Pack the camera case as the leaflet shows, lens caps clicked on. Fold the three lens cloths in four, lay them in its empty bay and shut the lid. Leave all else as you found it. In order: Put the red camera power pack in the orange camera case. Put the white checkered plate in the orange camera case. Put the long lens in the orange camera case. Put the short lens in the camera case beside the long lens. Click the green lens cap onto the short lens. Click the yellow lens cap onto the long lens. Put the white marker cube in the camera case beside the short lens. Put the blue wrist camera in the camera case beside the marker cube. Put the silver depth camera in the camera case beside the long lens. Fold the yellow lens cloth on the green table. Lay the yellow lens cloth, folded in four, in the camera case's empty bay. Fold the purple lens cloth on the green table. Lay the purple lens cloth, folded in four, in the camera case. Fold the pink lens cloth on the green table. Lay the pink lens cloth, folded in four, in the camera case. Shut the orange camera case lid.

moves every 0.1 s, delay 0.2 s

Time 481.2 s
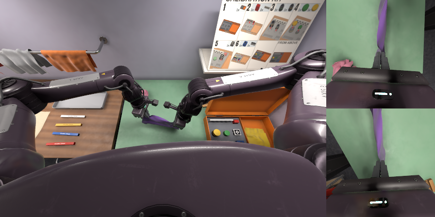C562 R514647304482598505531501595002e597553305 L475647316517598495469501405002e398563291 E494562

R477497482500511501500 L485498498501512502500e494492497
R477497481500512500500 L485498497501512502500e495494497
R477497481500512500500 L485497497501512501500
R477498482500512500500 L485497497500512502500
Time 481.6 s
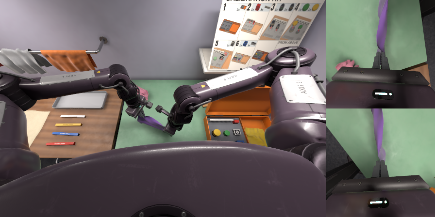C562 R504646296482598509547500588002e584555312 L468646316513599493452501412002e395558291 E494562

R478498482500512500500e459503509 L485497498500512502500e497489499
R480499483500511500500e459497508 L487499499501511502500e499485499
R491506493500507500500e479499503 L495506502501506501500e504493502
R503514503500503500500e504505499 L504514506500502500500
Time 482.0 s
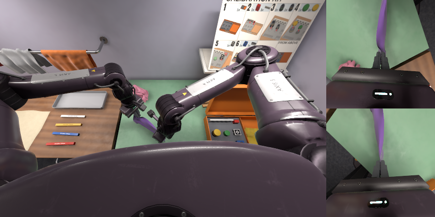C562 R494645289484598512562500578002e567558317 L462646315510599492437500422002e393554289 E494562

R512514511e521505497 L511515511
R516511515 L516511514
R516509515 L516509515
R515509514 L515508515
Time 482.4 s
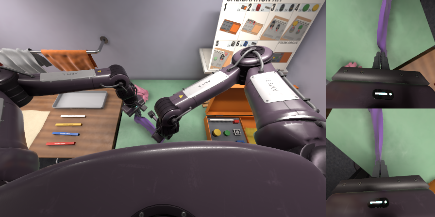C562 R495650291485598513566500575002e565558317 L464651319509599492434500425002e397554292 E494562

R513511513500500501500 L513510513500500501500
R511513512499500501500 L511513512499500501500
R511514512498500501500 L511514512499500501500
R511514512498500502500 L511514512499500501500
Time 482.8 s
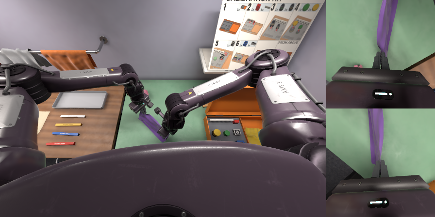C562 R501655298484598513566501575002e575559315 L470656325508599491434498425002e405557297 E494562

R511514512 L511514511499500502500
R511514511499500502500e515501493 L511514511499500502500
R512515512498500502500 L512515512499500501500
R513516514 L513515513499500501500
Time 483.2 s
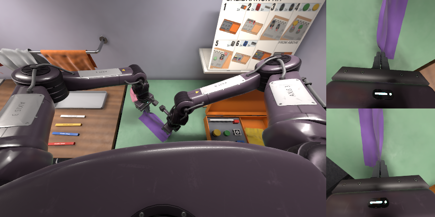C562 R506662303482598510565504575002e583561311 L474662331506599489434495425002e414560301 E494562

R512516514499500501500 L513516514499500502500
R513516514498500502500 L512517514498500502500
R513516513 L512516514
R512515513499500502500 L512515513499500501500
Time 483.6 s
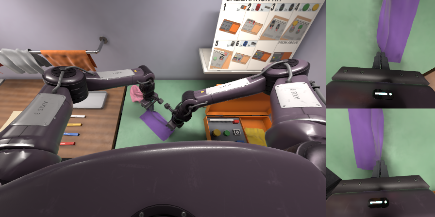C562 R511669309480598507565508575002e589562308 L480670337504599486434492425002e426565304 E494562

R509512510 L509512510
R506508507 L506508506
R503504503 L502503502
hold
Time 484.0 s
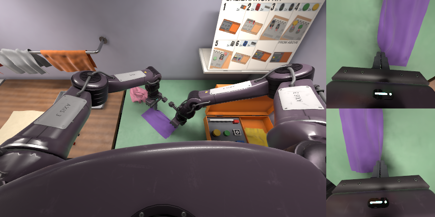C562 R516675315478597506565510575002e592564305 L484676343502599484435489425002e440570304 E494562

hold
L499499499
hold
hold
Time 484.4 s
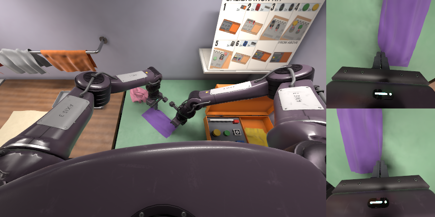C562 R517676316478597506565510575002e593564305 L485677343503599484435490425002e443570304 E494562

R499499499500500499514 L499500498500500500514
hold
hold
hold
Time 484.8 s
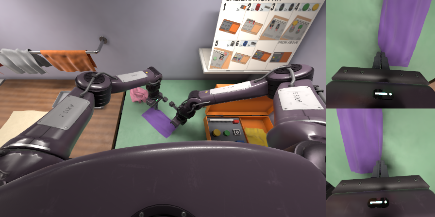C562 R516676316478597506565510575002e593564305 L485677343502599484435490425002e443570304 E494562

hold
hold
hold
hold
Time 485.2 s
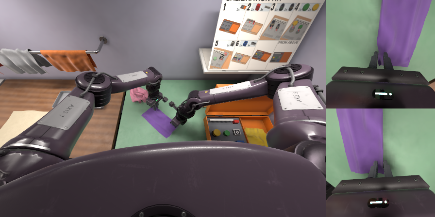C562 R517676316479598506565510575016e592564305 L485677343502599484434490425016e443570304 E494562

hold
hold
L498498498
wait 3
R503498503501501500504 L502497502502500499504
R506494507501501499514e501493501 L505493506503500499514
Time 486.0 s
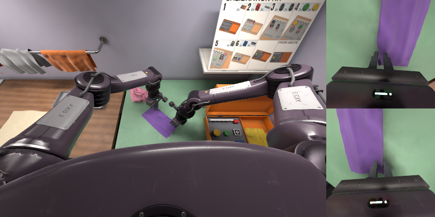C562 R517676315479598506565510575016e592564306 L485676343502599484435490425016e443570304 E494562

R505486505502500498500e501489502 L504485505503500498500
R502478502504500497500e500488502 L501477502504500497500
R500474500505501496500e499487503 L499473500504500496500
R499475500504500496500 L499475499504500496500
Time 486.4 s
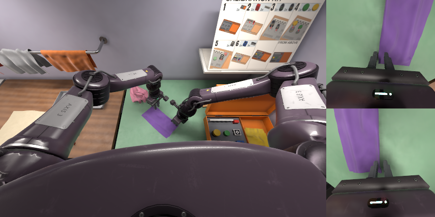C562 R518673317480598507566508575016e593562305 L487673345504599487434493425027e441568304 E494562

R499485499 L500484498
R500495500
hold
hold
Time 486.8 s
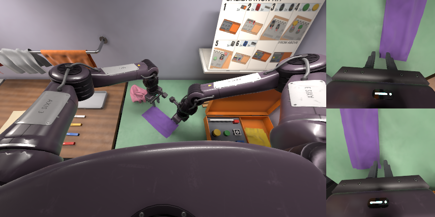C562 R519664318485598513566501575024e594557306 L487664346509599493434500425030e432563305 E494562

hold
hold
hold
hold
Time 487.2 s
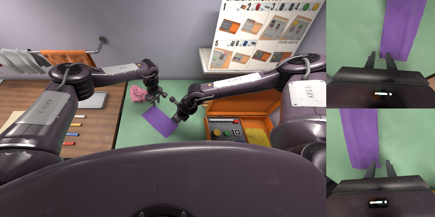C562 R519664318484598513566501575030e594557306 L487664345509599492434500425030e431563305 E494562

L499500499
hold
L499500499
hold
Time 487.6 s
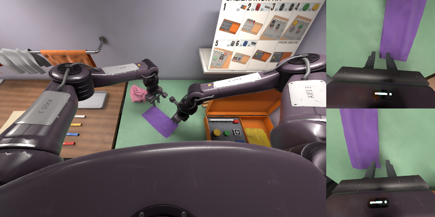C562 R519664318484598513566501575030e594557306 L487664346509599492434500425030e431563305 E494562

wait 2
R498496501501491500510 L495496490500491499510
R496493504501482500500 L491493481500482499500
R495492505500479500500 L489492477500479499500
R495492506500479499500 L489492477500479499500e471501491
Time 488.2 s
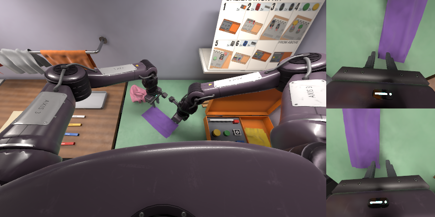C562 R518663319483598512559500581030e593556306 L485663343510599493442500419030e428563304 E494562

R496493506500479499500 L490493477499479499500e473501490
R497493506500479500500 L491493478499479499500e476502490
R497493506500480500500 L490493478499480499500
R497492505501480500500 L490492478500480499500
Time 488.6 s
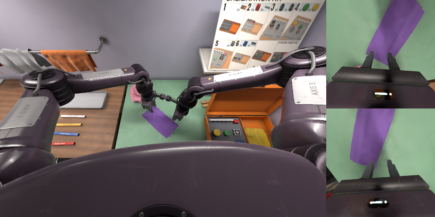C562 R517660322481598506530500596040e593553308 L482660333513599497471501404040e415564301 E494562

R496492505501479500500e491489506 L490492477500479499500
R495493505500479500500 L491493478499479499500
R490496505500477500500 L497497481499477499500
R485499503500476500500 L505500484500476499500
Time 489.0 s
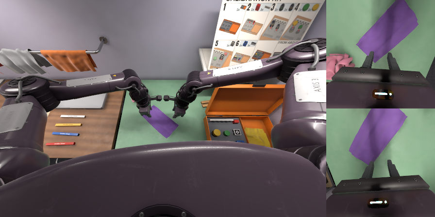C562 R515657325480598500498499600040e590549309 L477657324515599501502501400040e404566295 E494562

R483501502500475500500 L510501486501475498500
R482501502500475500500 L510501486501475498500
R482501501500475500500e470496510 L509501485500475498500
R482500501500475500500e468494509 L508500486501475499500e504508500
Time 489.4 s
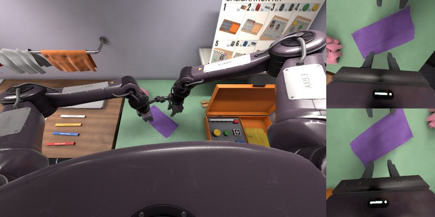C562 R509657326482598492462500592040e582547313 L480657318516598507538501408040e401570291 E494562

R483500502500475500500 L508500486501475499500e506507501
R484500503501477500500 L509501486500477498500e507508500
R491501501501486500500 L505501491500486499500
R497500500 L502499497
